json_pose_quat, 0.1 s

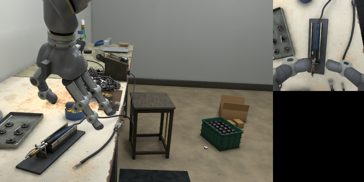R 526 475 905, 27 -4 -96, -78 -59 -20, 28, tips 0 -27 158, 30 123 159, 0 24 160, -30 123 159. Camera -70 671 1169, 76 -56 -34, -58 -82 5
{"arm": {"position": [0.526, 0.475, 0.905], "rotation": [0.047, -0.882, 0.451, -0.131], "gripper": 0.028, "thumb": [0.000, -0.027, 0.158], "index": [0.030, 0.123, 0.159], "middle": [0.000, 0.024, 0.160], "ring": [-0.030, 0.123, 0.159]}}

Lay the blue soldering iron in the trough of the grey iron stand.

{"arm": {"position": [0.520, 0.471, 0.915], "rotation": [0.062, -0.879, 0.451, -0.141], "thumb": [0.000, -0.028, 0.158], "index": [0.030, 0.124, 0.158], "middle": [0.000, 0.024, 0.161], "ring": [-0.030, 0.124, 0.158]}}
